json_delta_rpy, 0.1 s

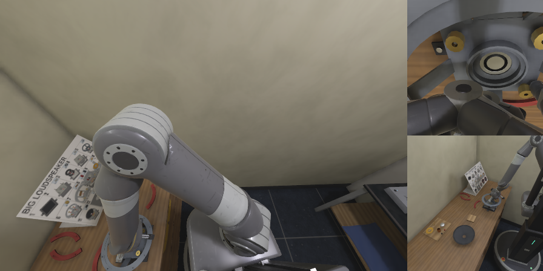R 158 470 69, 16 35 -92, -95 31 -4, 29, tips 0 30 123, 30 -53 61, 0 83 179, -30 -55 58. Base. Camera 15 140 865, 64 -13 -75, -20 -98 0

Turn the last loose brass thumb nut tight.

{"arm": {"position": {"x": 2.8, "y": 3.9, "z": 2.6}, "grip": 0.11, "thumb": {"thumb_x": 0.0, "thumb_y": 0.9, "thumb_z": 1.2}}}
